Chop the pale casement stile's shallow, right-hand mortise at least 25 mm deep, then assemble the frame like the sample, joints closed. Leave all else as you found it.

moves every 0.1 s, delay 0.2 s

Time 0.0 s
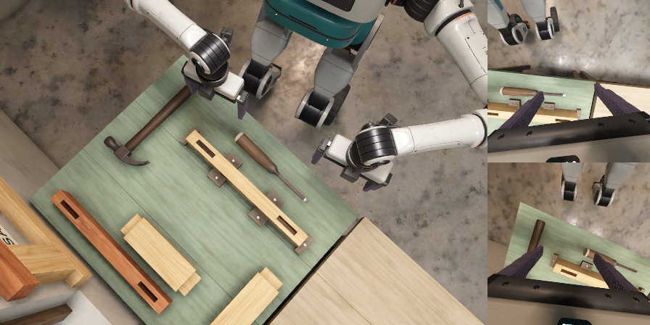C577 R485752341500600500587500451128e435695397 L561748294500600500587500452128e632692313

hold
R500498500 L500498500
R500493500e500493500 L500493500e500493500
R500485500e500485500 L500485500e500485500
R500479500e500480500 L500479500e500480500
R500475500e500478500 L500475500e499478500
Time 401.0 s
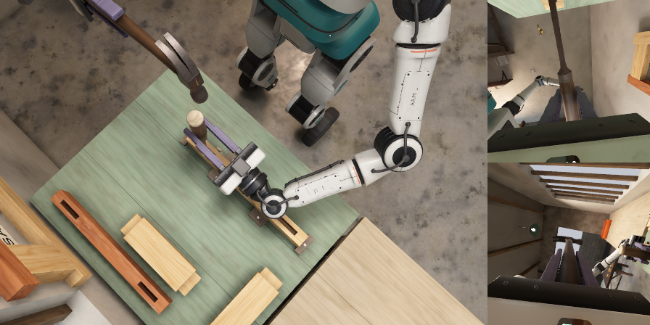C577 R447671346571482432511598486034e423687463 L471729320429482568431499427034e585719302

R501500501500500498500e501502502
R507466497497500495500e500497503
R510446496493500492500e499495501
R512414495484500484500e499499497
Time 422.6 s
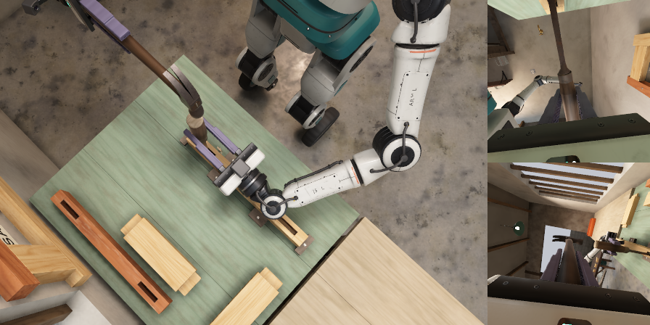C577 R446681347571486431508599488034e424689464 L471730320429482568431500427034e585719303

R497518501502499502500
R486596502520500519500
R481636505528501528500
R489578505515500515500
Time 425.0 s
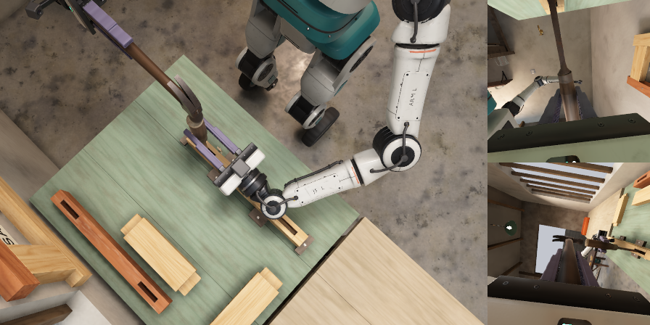C577 R445689347572493431503600493034e423688464 L471730320429482568431500427034e585719303

R505450500489499489500e500505495
R497518502503499502500e500500500
R486597502519500519500e500496504
R480636505527501528500e500499501 L500505500
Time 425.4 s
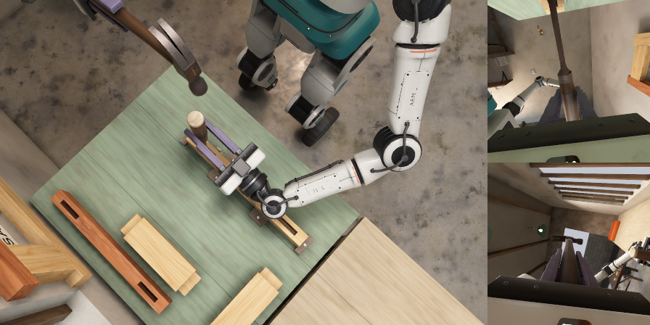C577 R449664347569471434519596478034e423687463 L471730320429482568431499427034e585719303

R488579504515500515500e501503500
R500499500501501499500e500500501
R502452496502501498500e497484503
R500427495503500498500e495475500
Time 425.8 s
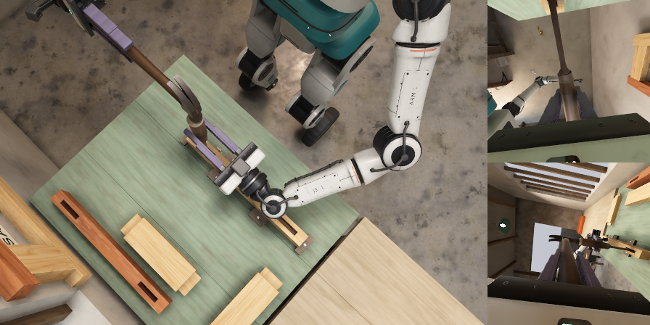C577 R443696348572498431499600496036e423688463 L471730321428482568431499427034e585719303

R500441498500500498500e496481498 L501506500
R500479500499500498500e499495499
Re500502499 L500505500
hold
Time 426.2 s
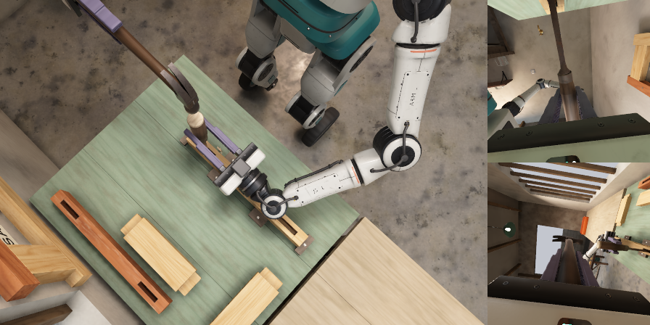C577 R444676347572501431500600501034e422680464 L471730320429482568431499427034e585719303

R503491499494500494500
R512464497482500484500
R518444497472500476500
R510471500
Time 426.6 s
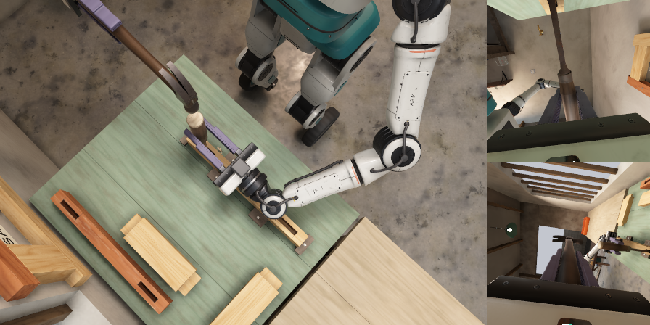C577 R446669346571487431509599490034e422683464 L471730320429482568431499427034e585719303

R498524502502499502500
R487596503520500521500
R481635506527501529500
R489578505515501514500
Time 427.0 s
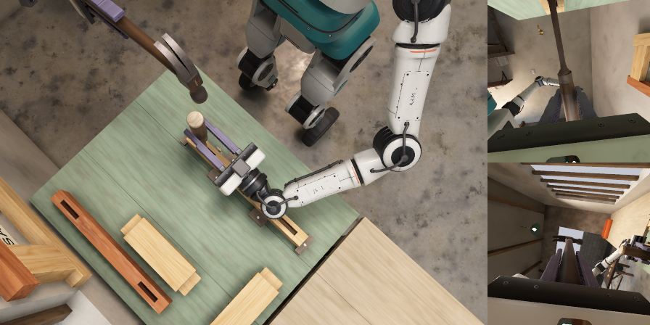C577 R447672346571481433511598484034e423687463 L471730320429482568431499427034e585719303

R501500501500500497500
R507465497497500494500
R509446496493500492500 L501506499
R511414496485500486500e498493499
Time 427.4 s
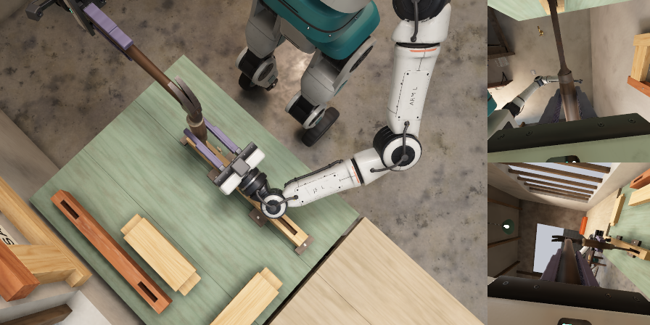C577 R445692347572495431502600495034e424689464 L471730320429482568431499427034e585719303

R511407497481500481500 L501505501
R505451499489500489500
R497519501503499502500
R486597502519500520500
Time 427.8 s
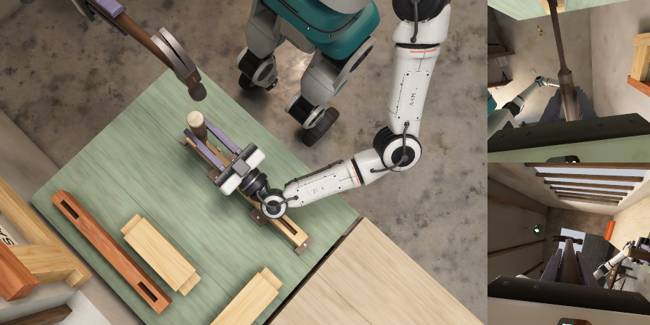C577 R449661346568469434520595476034e423687463 L471730321429482568431499427034e585719303

R480635506527501528500 L500506500
R489578505515500514500
R501500501501500499500e499496500 L501505500
R502452496501501498500
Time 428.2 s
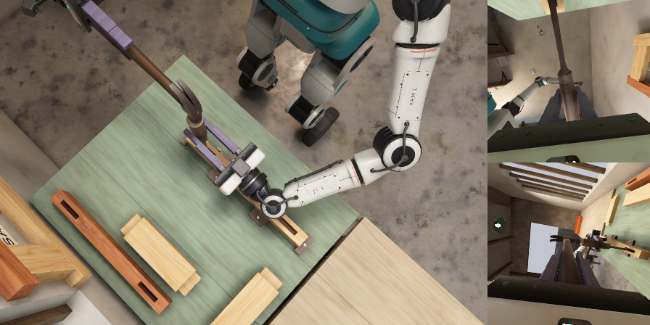C577 R443696348572503431495600499040e423687464 L471730321428482568431499427034e585719303

R500430495503500498500
R500442497500500498500 L501506500
R500478499499500498500
hold
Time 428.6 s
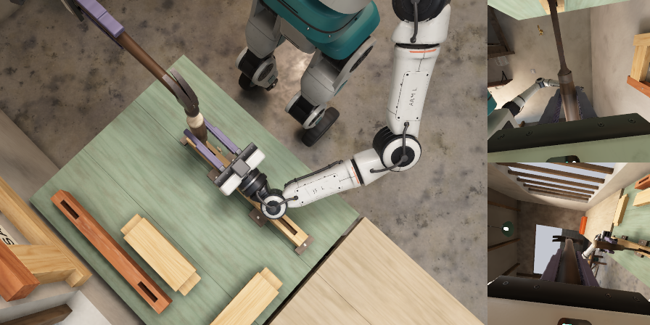C577 R444677347572501431499600500034e422683464 L471730320429482568431499427034e585719303

R499496500496500496500
hold
hold
R511465499482500484500
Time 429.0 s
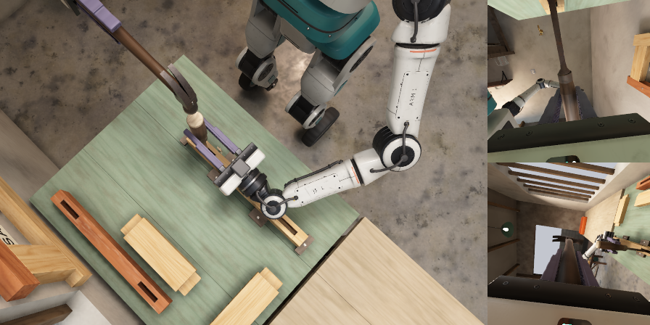C577 R444676347572501431499600501034e422681463 L471730320429482568431499427034e585719303

R519441500470500473500
R510469502 L501505501
R498525501502500502500
R487595502520500521500
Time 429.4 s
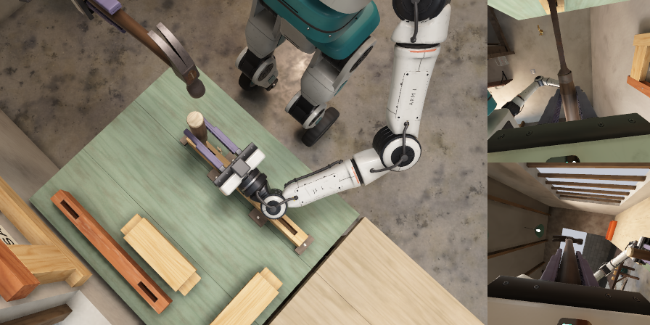C577 R449661347568466435522594475034e423688463 L471730320429482568431499427034e585719303

R482635505527500528500e498491501 L500506500
R489578504514500514500e499495500
R501500500500500498500e501500503
R507466497497500495500e500496504
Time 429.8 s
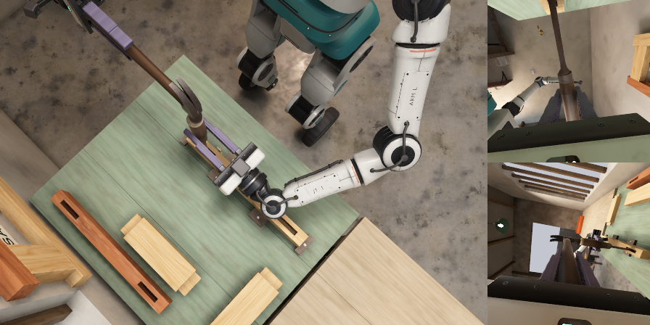C577 R443697348572501431497600497039e423687464 L471730321429482568431499427034e585719303

R509445496493500492500e499495502
R511414497485500486500e500499500
R511407498481500481500 L501505500
R505451500489499488500
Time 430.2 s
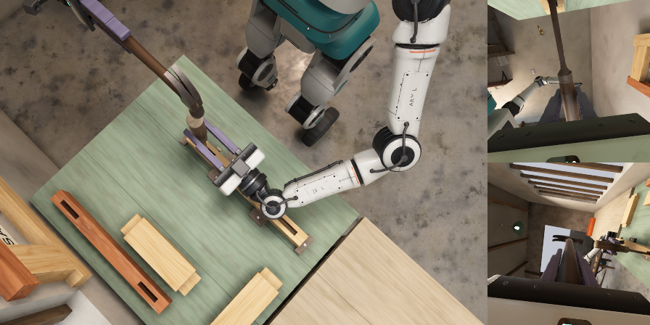C577 R447675347571481432511598485034e423687464 L471730320429482568431499427034e585719303

R496518501503499502500
R486597501519500520500 L500506500
R481636504527501529500
R489578504515501514500
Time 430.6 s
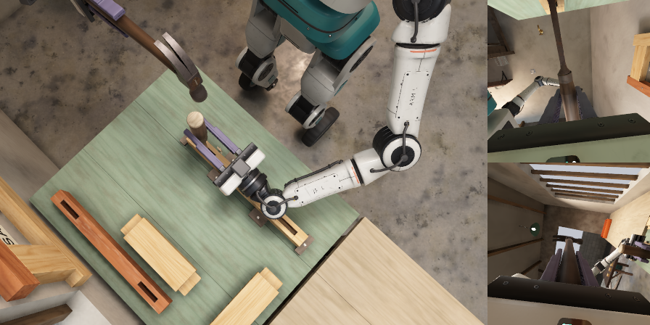C577 R447672347572482433511598485034e423687463 L471730320429482568431499427034e585719303

R501500500501500498500e499495501
R502451496501500498500e496480503
R500428495503500499500 L501507500
R499441497500500498500
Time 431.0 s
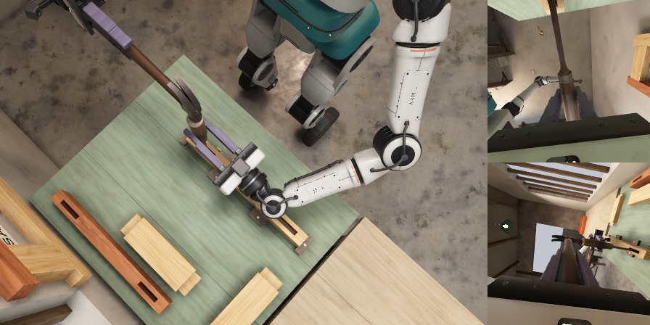C577 R444690347572500431499600499034e423686464 L471730320429482568431500427034e585719303

R500478499 L501506501
L500506500
hold
R503491499494500494500
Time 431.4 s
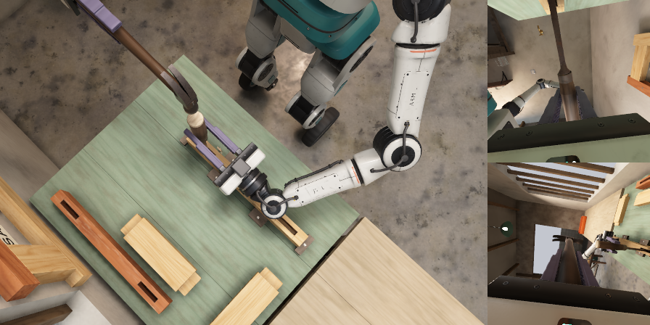C577 R443676347572502431498600502034e422681463 L471730320429482568431499427034e585719303

R513465498482500483500
R520445499472500475500
R511472501
R498524501502500502500
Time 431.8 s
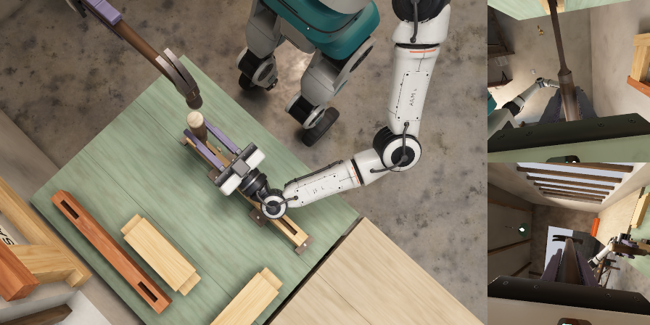C577 R447666346571479432513598484034e422684463 L471730320429482568431499427034e585719303

R487595502520500521500
R480635506527500528500e499493502
R488578505e499496500
R501500500500501498500e500499502
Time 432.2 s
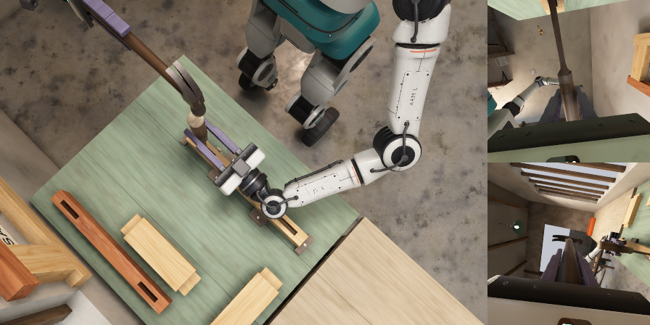C577 R444695348573503431495600499036e423687464 L471730320428482568431499427034e585719303

R507466497497501495500e500495505
R509446496493500492500e499494502
R512414496485500486500e499498498
R512407497481500481500e500505494 L501505500
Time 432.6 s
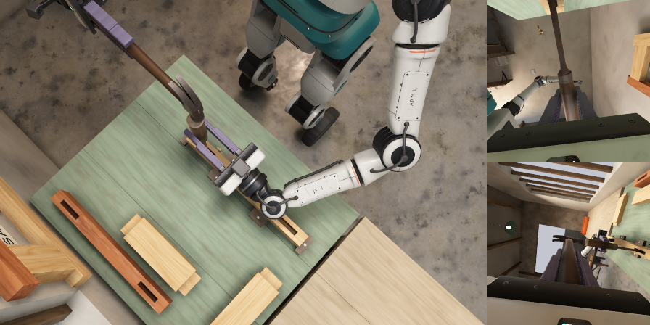C577 R446685347572490431505600491034e423687464 L471730320429482568431499427034e585719303

R505451499489499488500e500504495
R496518501503499502500e501503501 L500505500
R486597502520500520500e501498506
R480636506527501528500
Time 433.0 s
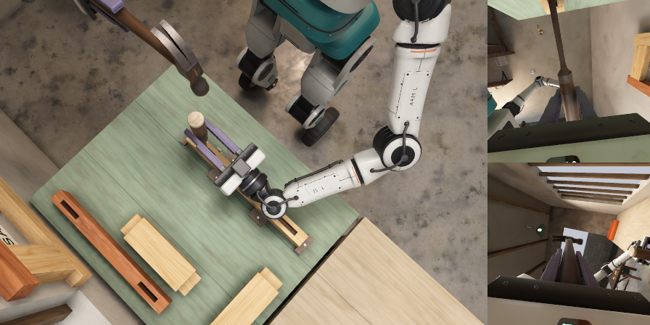C577 R449664346570472434518596479034e423687463 L471730320429481568431499427034e585719303

R488578505514500514500 L500506500
R500501500501500499500
R502452495502501498500
R500430495503501498500
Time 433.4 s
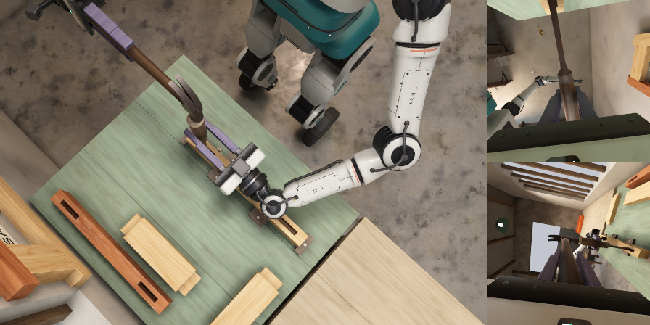C577 R444695348573499431499600497034e423688463 L471730321429482568431499427034e585719303

R499442498500500498500
R500478500
R499495499
R500496499496500496500
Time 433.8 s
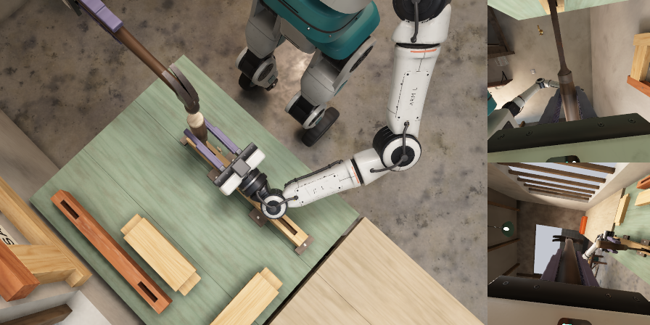C577 R444676347572502431499600502034e422682463 L471730320429482568431499427034e585719303

hold
R500497499496500497500 L501505500
hold
hold
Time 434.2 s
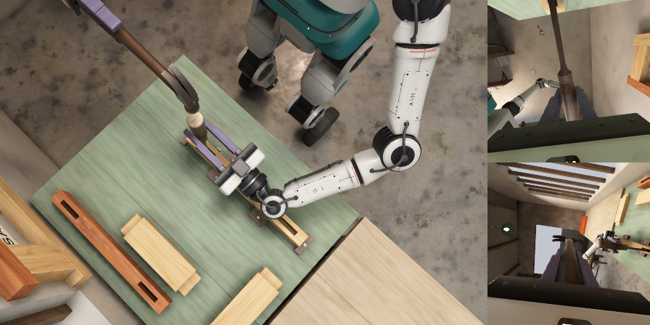C577 R444675347572501431499600501034e422682463 L471730320429482568431499427034e585719303

R511466499482500483500
R518442499470500473500e504524497
R509470501481500483500e503515498
R497525501503500502500e501502502
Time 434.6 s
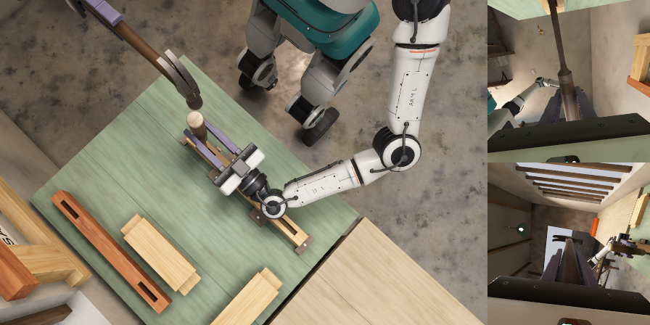C577 R448663346569470434519595477034e423687463 L471730320429482568431499427034e585719303

R487594502520500521500e500495505
R481634505527501528500e500498502
R489577505515500514500e500501499
R501500501500500498500e501502502
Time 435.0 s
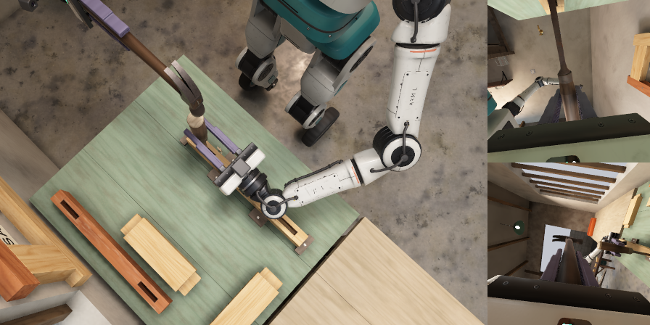C577 R445690347572499431498600497034e423686464 L471730320429482568431499427034e585719303

R507466497497501494500e500497504
R509446496493500491500e499494502
R511415497483500485500e499498498 L501506500
R511407497480500480500e500505494
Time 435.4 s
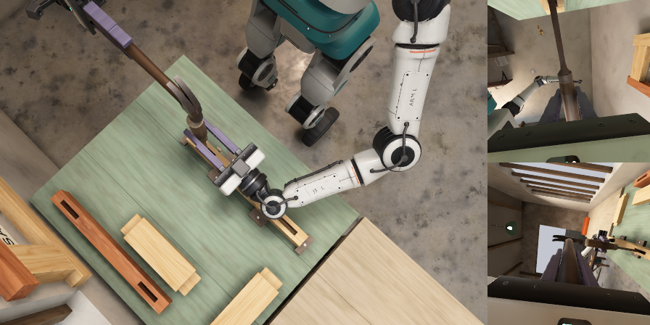C577 R445689347572492431504600493034e423688464 L471730320429482568431500427034e585719303

R506451499489499488500e500505495
R497517501502499503500e500500500
R486597502519500520500e500496504 L500505501
R479636505528501528500e500498502
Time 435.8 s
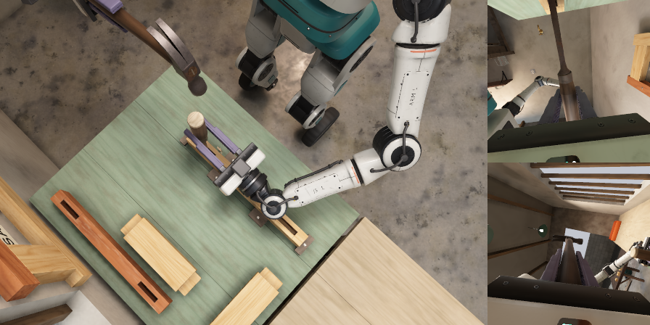C577 R448667347570474434517596480034e423687463 L471730320429482568431499427034e585719303

R488578505515501514500e500503499 L500506500
R501496500501501499500e501501503
R503450497502501498500e498486504
R500426496502500498500 L501502499
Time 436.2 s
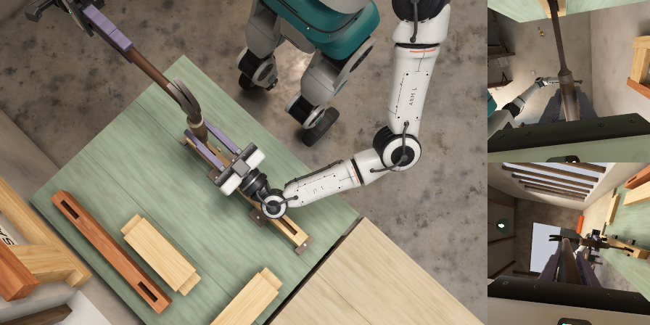C577 R443697348572499431498600497035e423688463 L471732321428483568431500427035e585719303

R500441498499500498500 L501503500
R500479500 L500504501
hold
R500495499496500496500
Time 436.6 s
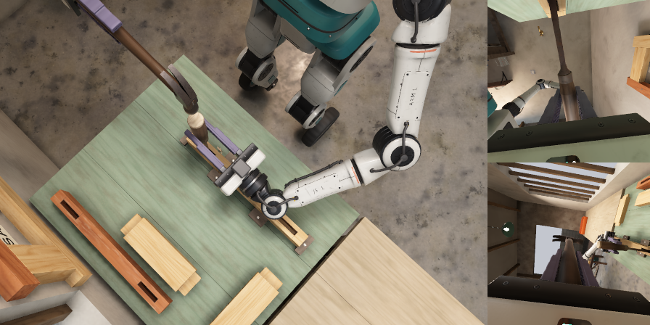C577 R444676347572502431499600501034e422681463 L471732320428482568431500427034e585719303

hold
hold
R500497500497499497500 L500496500
L500491501
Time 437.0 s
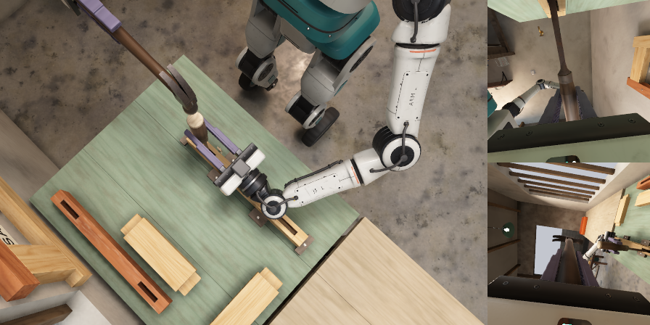C577 R444675347572501430500600501034e422681464 L471732320428483568431500427034e585719303

L500487501
L500489501
L498493502501501502500
L496497504502501503500
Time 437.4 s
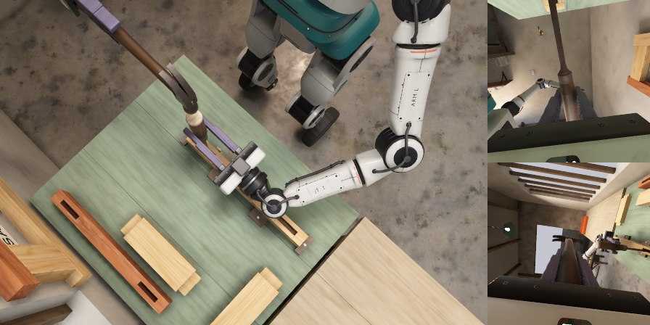C577 R443675347572500431500600500034e422681463 L471728321428483568431500427034e586718302

L497501503502501502500
L499503501
R501498500497500497500
hold
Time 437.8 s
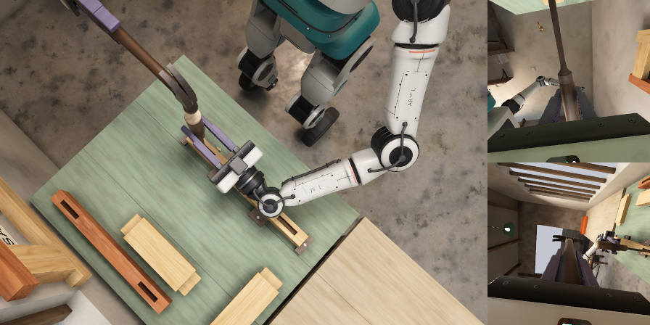C577 R443675347572500431500600500034e422681463 L470728322430480568430499428034e584719303

hold
R500497501
hold
L500501501
L501504502
L501505502
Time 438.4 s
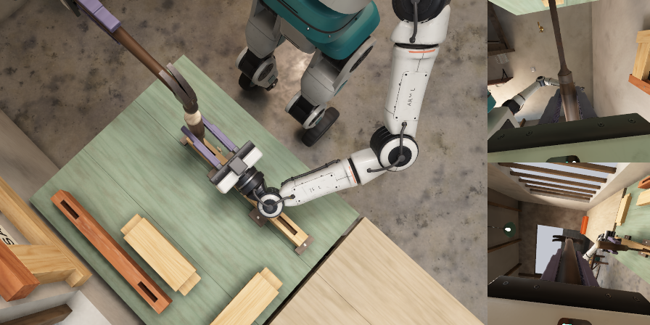C577 R443676347572500431500600500034e422681463 L470728322430480568430499428034e583719303

L500505501
L500506500
L500507500
hold
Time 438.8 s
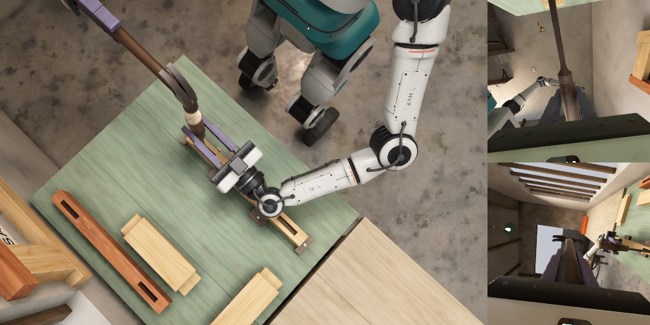C577 R443675347572500431500600500034e422681463 L470729322430479568430499428034e583720303

hold
R512462499483500486500
R521434500471501476500
R513463502482500484500
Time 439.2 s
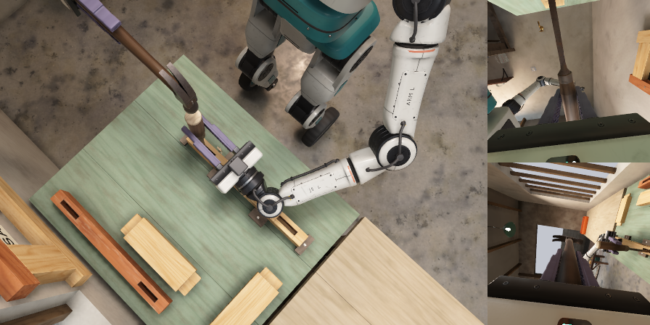C577 R444674347572497431502600498034e422681463 L470729322430479568430499428034e583720303

R498523502502500502500 L500506501
R484594504520500521500
R478634508527500529500e499490504
R487577506515500514500e499494501
